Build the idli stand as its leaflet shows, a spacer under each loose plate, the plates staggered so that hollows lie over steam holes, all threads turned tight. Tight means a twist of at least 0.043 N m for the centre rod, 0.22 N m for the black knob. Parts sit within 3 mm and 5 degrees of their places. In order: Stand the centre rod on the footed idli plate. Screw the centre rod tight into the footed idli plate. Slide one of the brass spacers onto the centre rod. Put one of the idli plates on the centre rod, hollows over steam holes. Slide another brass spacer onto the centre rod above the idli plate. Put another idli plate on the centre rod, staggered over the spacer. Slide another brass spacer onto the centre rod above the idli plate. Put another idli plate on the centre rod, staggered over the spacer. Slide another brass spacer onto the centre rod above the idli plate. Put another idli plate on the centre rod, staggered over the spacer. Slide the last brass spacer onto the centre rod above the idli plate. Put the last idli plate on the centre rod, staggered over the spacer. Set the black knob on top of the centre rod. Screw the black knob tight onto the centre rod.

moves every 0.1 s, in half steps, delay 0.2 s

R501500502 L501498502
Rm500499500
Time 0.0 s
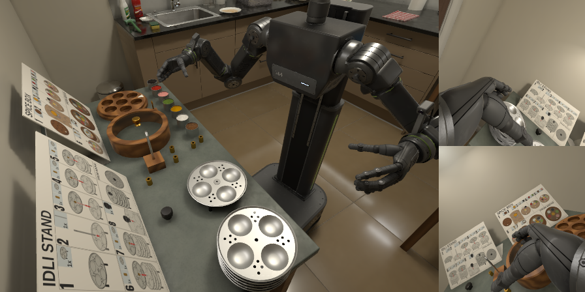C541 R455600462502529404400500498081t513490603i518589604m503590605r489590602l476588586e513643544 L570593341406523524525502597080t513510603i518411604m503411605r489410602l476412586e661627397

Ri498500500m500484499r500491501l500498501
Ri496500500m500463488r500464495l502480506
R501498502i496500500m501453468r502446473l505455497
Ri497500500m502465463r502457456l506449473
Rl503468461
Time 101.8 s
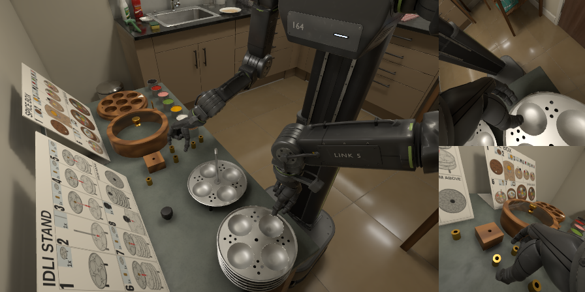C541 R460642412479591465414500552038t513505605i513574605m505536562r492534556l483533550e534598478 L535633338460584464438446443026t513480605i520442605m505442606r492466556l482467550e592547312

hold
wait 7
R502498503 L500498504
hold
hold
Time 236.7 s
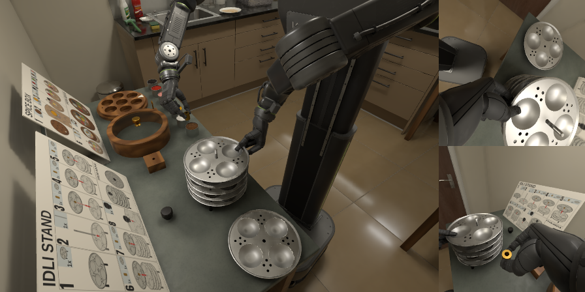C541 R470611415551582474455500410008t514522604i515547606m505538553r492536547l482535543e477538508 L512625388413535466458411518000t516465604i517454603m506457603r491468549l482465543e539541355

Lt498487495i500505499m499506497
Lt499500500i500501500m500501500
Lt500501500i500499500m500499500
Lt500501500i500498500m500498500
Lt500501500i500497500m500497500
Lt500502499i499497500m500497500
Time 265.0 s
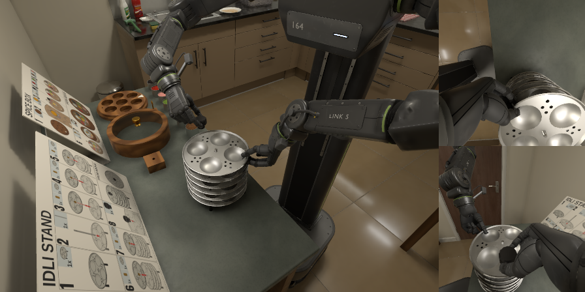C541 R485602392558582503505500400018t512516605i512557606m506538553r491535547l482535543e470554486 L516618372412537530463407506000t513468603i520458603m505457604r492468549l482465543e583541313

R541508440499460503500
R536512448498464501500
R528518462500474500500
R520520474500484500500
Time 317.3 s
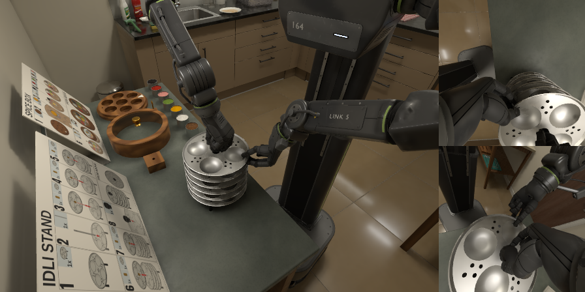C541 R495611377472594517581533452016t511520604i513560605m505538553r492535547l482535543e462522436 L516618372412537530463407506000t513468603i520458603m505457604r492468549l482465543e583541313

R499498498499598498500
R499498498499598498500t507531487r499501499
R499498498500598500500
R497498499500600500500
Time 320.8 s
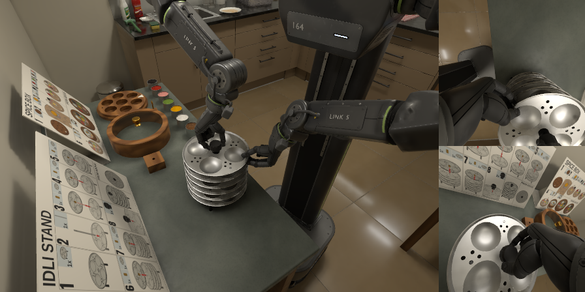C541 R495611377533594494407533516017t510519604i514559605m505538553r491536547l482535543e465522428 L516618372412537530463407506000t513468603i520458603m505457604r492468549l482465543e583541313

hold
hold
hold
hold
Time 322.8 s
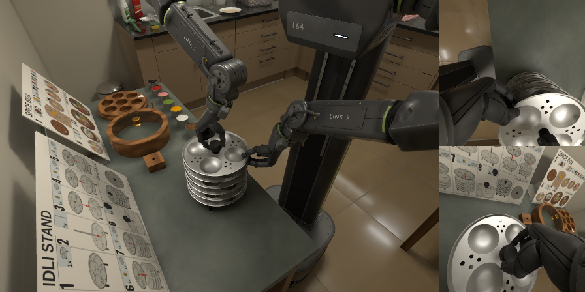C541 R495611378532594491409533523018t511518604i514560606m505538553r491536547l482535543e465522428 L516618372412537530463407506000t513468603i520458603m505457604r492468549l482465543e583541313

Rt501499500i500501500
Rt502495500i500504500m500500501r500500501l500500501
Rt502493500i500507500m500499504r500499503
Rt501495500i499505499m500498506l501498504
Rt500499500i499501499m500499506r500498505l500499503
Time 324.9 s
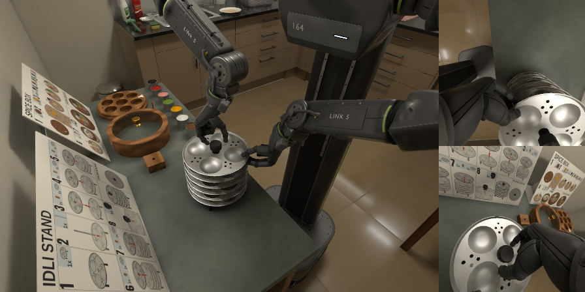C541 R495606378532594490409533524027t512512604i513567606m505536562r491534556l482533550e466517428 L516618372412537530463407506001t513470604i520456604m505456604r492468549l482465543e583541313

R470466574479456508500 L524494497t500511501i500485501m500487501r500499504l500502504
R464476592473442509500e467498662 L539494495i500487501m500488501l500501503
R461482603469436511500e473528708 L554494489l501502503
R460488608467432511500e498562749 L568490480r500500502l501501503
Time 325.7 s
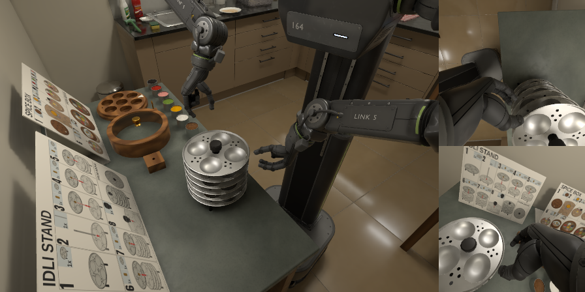C541 R485596400532593483408526470027t512512604i513567606m505536562r491534556l482533551e460517474 L527616369412537530463407506028t513481605i521440605m505440605r492467554l482467548e595539309

R463502597469440514500e629526660 L597472449r500499501l500500501e657476513
R466502579473448514500 L578478455e628476519
R470502562477458512500 L557484466
R474500546482470509500 L533490478
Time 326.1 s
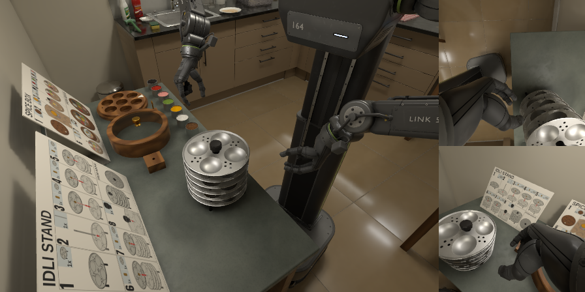C541 R479596416534592478425513435027t512512604i513567606m505536562r491534556l482533551e479526511 L543612361412537530463407506029t513481605i520440605m505440605r492467555l482467550e620537309

R480500533488480507500
R489500521
hold
hold
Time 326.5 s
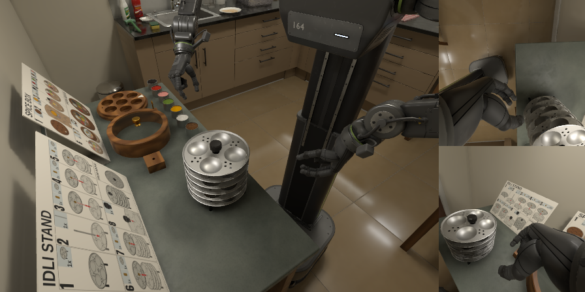C541 R475597425534591475439501421027t512512604i513567606m505536562r491534556l482533551e488526520 L550609357412537530463407506029t513481605i520440605m505440605r492466555l482467550e632534311

hold
hold
hold
hold
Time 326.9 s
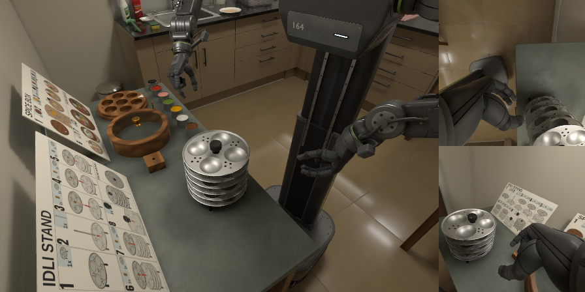C541 R474597426534591475440500420027t512512604i513567606m505536562r491534556l482533551e489526521 L550609357412537530463407506029t513481605i520440605m505440605r492466555l482467550e632534311

hold
hold
hold
hold
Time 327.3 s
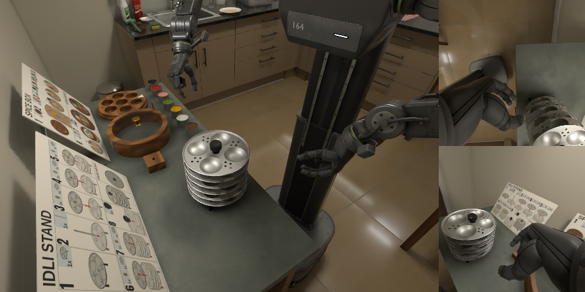C541 R474597426534591475440500420027t512512604i513567606m505536562r491534556l482533551e489526521 L550609357412537530463407506029t513481605i520440605m505440605r492466555l482467550e632534311

hold
hold
hold
hold
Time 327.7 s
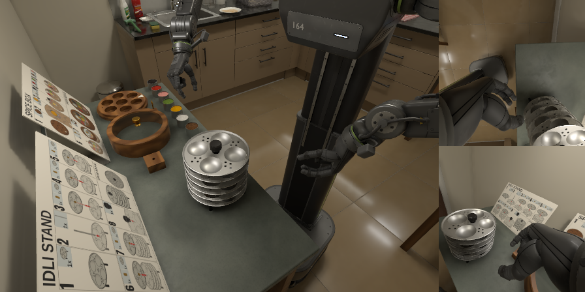C541 R474597426534591475440500420027t512512604i513567606m505536562r491534556l482533551e489526521 L550609357412537530463407506029t513481605i520440605m505440605r492466555l482467550e632534311

done
